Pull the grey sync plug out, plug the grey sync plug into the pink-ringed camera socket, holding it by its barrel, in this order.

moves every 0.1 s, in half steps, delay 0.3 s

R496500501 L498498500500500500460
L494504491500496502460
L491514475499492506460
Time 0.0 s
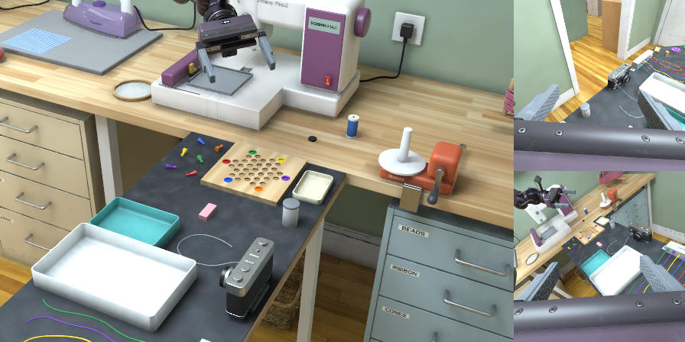C534 R402619427571540558551529419110e289629394 L496638533532536412405511470110e436548582

R498498498 L487530454498486511500
L482546432497478517460
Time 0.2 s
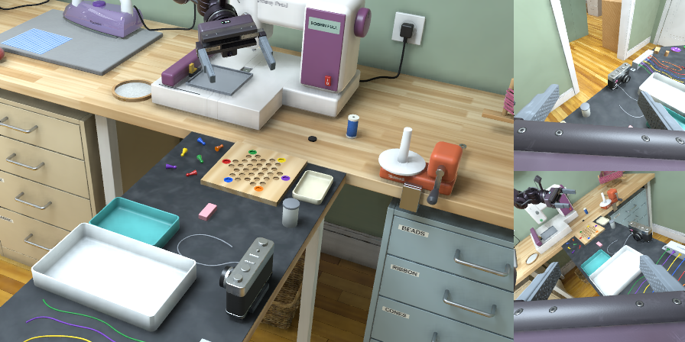C534 R402619427571540558551529419110e289629394 L496638532532536412405511469110e436548582

L480554420498474521460
L480558420498472521460
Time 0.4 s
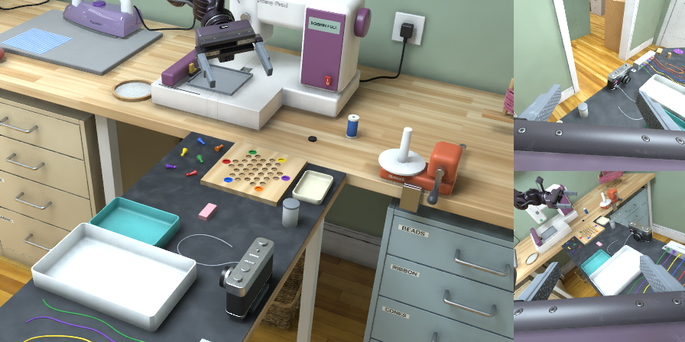C534 R402619427571540558551529419110e289629394 L495641529535536413406508466097e437548581

L480560422498472521460
L480560422498474521473
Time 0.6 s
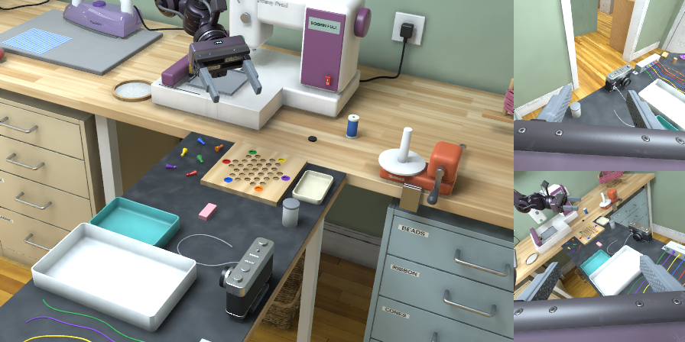C534 R402619427571540558551529419110e289629394 L493647520540538416410501457068e438549581

L482562422498474521500
L485562424498472521500
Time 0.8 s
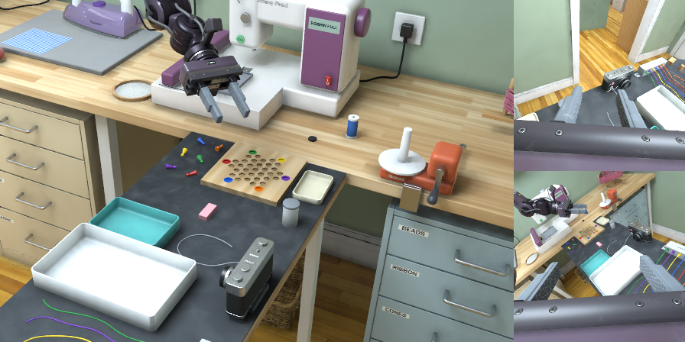C534 R402619426571540558551529419110e289629394 L492653511546540421415493448040e441553582

L487564425498472523500
L489568427496472523500
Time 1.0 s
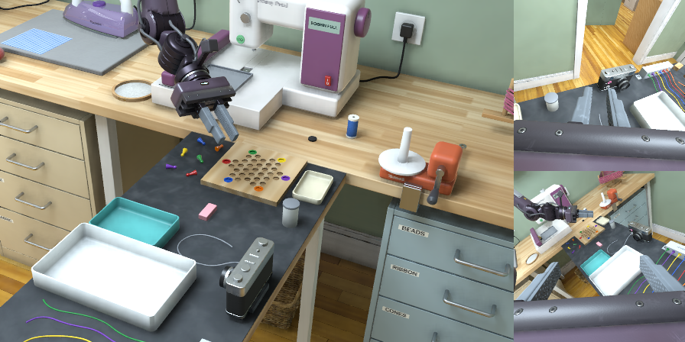C534 R402619427571540558551529419110e289629394 L490660502550543425422486440020e444560583

L494570430496472521500
L497572433498472521500
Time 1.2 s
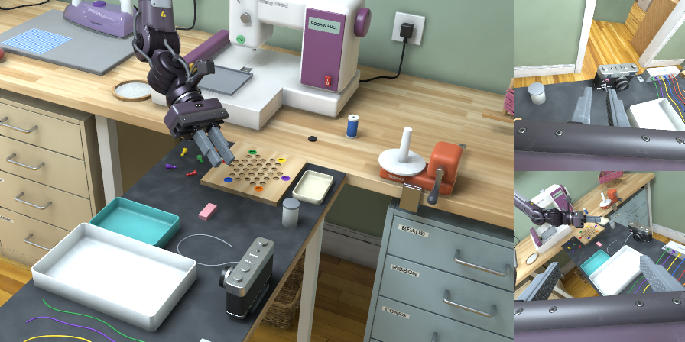C534 R402619427571540558551529419110e289629394 L488668494554547430430479432020e447570585

L501568445500476518500
L505560456499480515500
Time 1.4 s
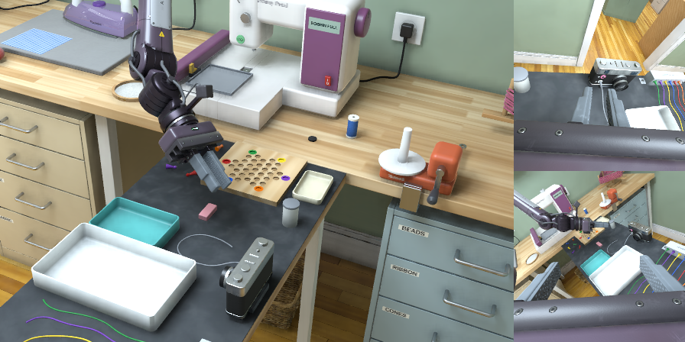C534 R402619427571540558551529419110e289629394 L488676485557551435440472425020e450584586

L507548472498484513500
L507530484498490509500
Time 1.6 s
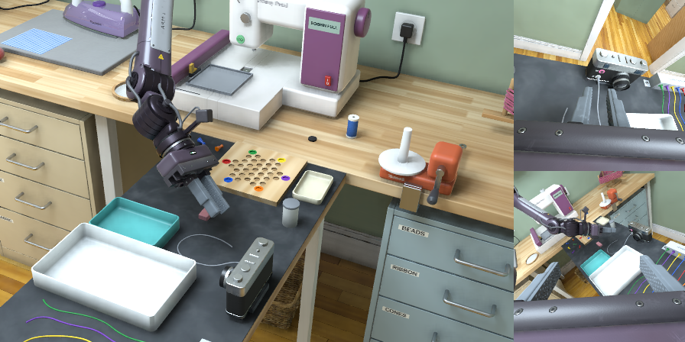C534 R402619427571540558551529419110e289629394 L488684478559555441451467420020e451599584

L505516493499496504500
L500506500500498502500
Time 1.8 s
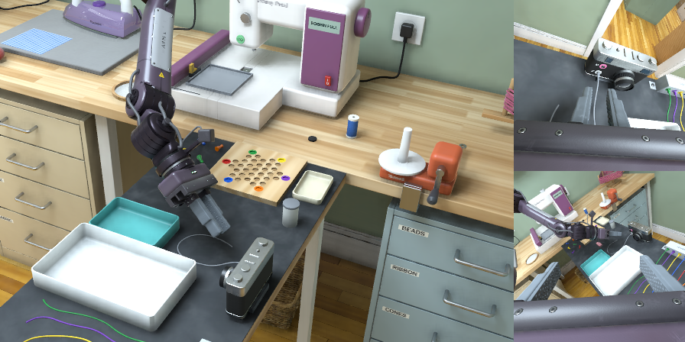C534 R402619426571540558551529419110e289629394 L489691473560558445458464416020e451609580

L498500502
hold
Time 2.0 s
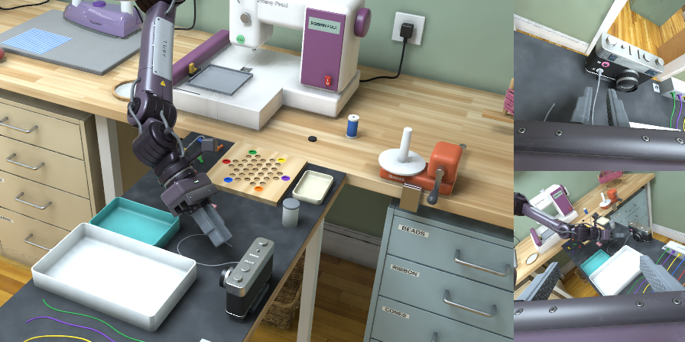C534 R402619426571540558551529419110e289629394 L490694472560559447462462415020e451614578

hold
hold
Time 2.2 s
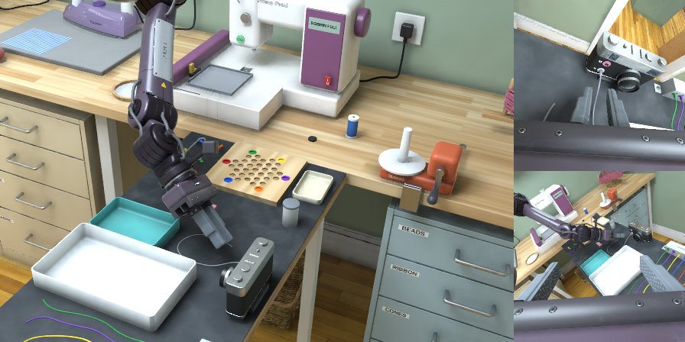C534 R402619427571540558551529419110e289629394 L490694472560560447463463415020e451615578

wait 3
L509506492
L521514484
L528518476
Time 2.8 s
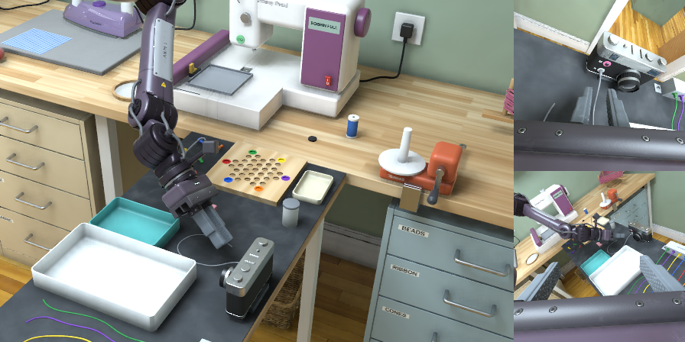C534 R402619426571540558551529419110e289629394 L490694472560560447463463415020e451615578

L528520476500502500500
L523520481
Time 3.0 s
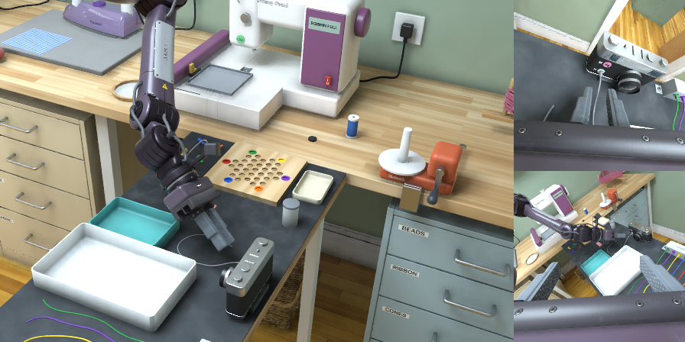C534 R402619427571540558551529419110e289629394 L492695471560560447463463415020e451616577

L519514484
L512510489
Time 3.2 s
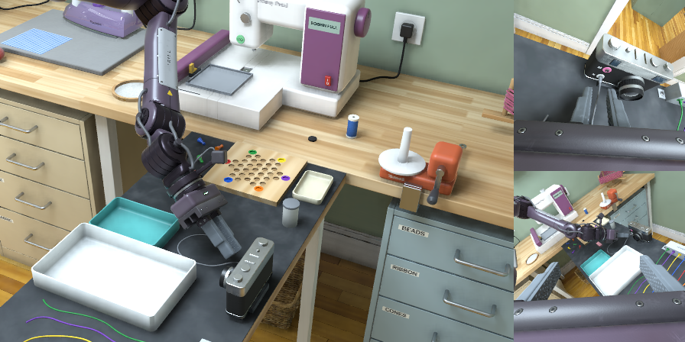C534 R402619426571540558551529419110e289629394 L495698468560560447462463415020e451619575

L507506493
hold
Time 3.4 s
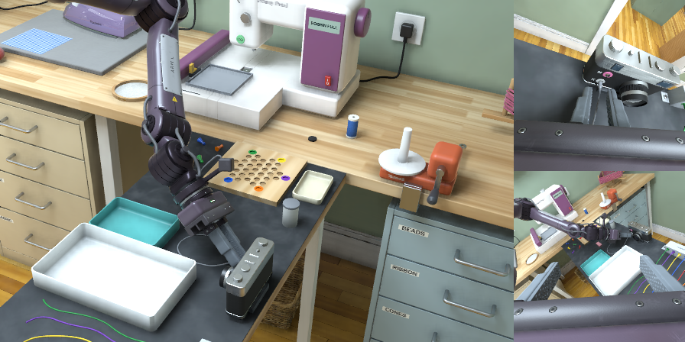C534 R402619426571540558551529419110e289629394 L498700466560560447462463415020e451621573

hold
L498498500500500500480
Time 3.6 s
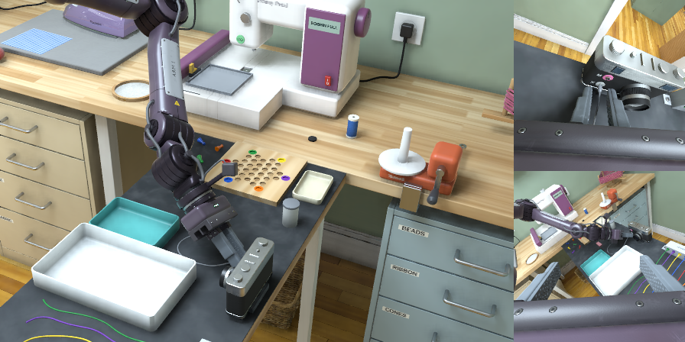C534 R402619426571540558551529419110e289629394 L499701465560560447462463415020e451623571

hold
hold
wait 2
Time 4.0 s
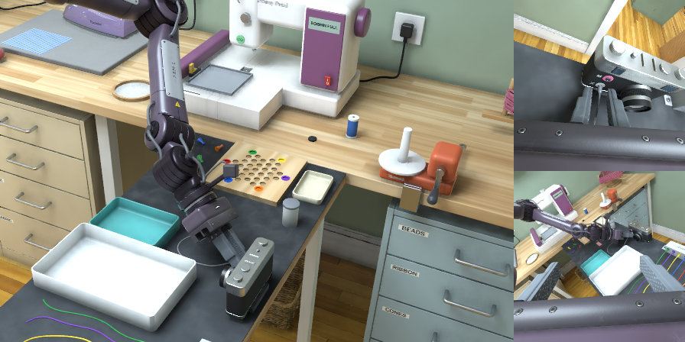C534 R402619427571540558551529419110e289629394 L499701464560560447462463415020e451624571

hold
hold
